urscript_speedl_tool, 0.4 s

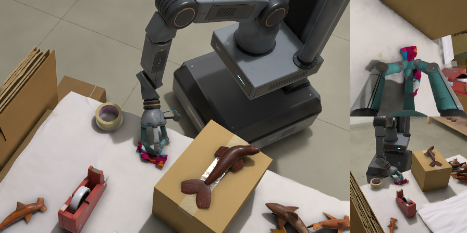R 26 1295 673, 13 55 -83, -81 -42 -40, 0, tips 0 -8 143, 4 1 141, -5 5 142. Camera 1708, 6 84 53, 100 -7 0

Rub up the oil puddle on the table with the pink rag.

speedl(in_tool([0.028, -0.097, -0.038, 0.00, 0.00, 0.00]), a=5)
rq_move(219)
set_thumb([0.000, 0.000, 0.000])
set_index([0.000, 0.000, 0.000])
set_middle([0.000, 0.000, 0.000])
